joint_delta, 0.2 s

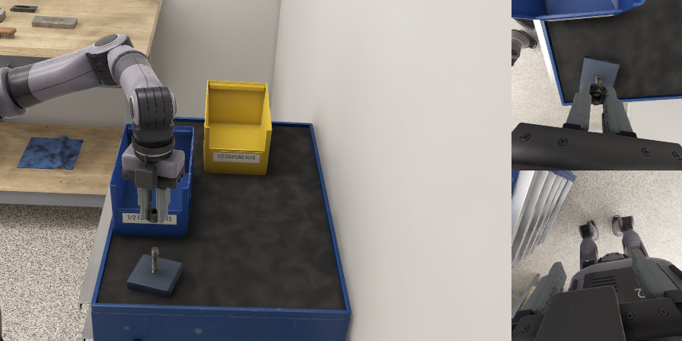R joints 129 0 -78 85 -51 102 -86, 275 50 245, 0 0 -100, 0 -100 0, 94. L joints 121 43 -110 74 -69 97 149, 512 320 141, 1 -1 -100, 87 50 0, 20. Torso joints 370. Camera 1236 -268 858, -54 63 -55, 73 68 7

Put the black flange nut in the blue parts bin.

L541561499556500536535480
